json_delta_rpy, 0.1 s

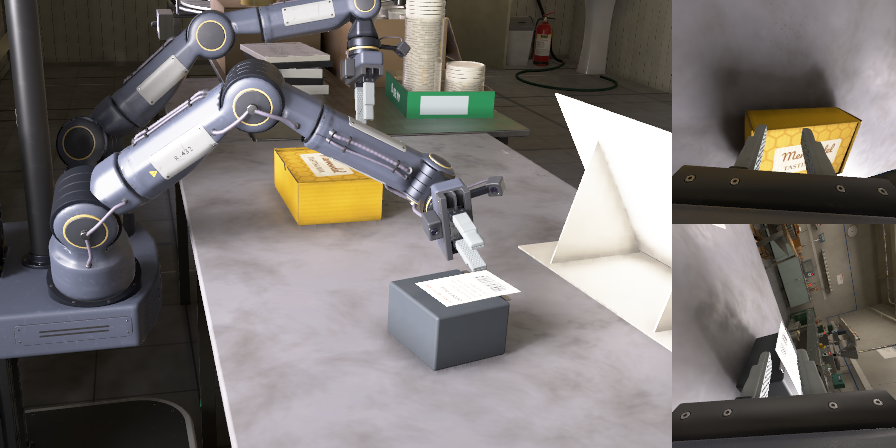R 591 -549 90, -4 -98 -17, -24 -16 96, 30. L 604 55 146, -6 -38 -92, 3 -93 38, 40. Base. Camera 116 -1559 532, 24 91 -35, 97 -25 2

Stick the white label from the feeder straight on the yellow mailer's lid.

{"right": {"position": {"x": -0.6, "y": -7.8, "z": -2.3}}}
